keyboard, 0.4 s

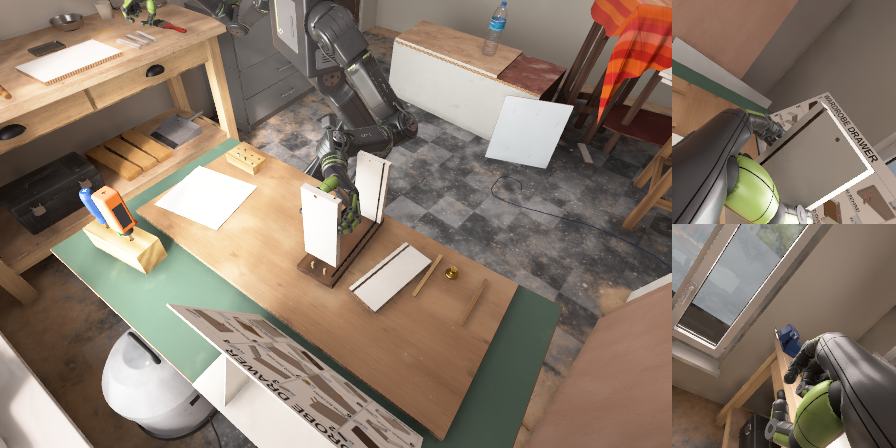R -672 486 1342, -37 87 -33, -63 -49 -60, 9, tips 18 30 106, 18 64 107, 7 43 74, -10 40 66, -21 39 60. L -18 556 519, -53 17 -83, -84 0 54, 78, tips 15 -1 125, 23 -95 125, 6 -95 125, -11 -43 56, -22 -42 51. Base. Camera 1594, 1 74 67, 100 -1 0

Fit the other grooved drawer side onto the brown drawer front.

L> f19 x15
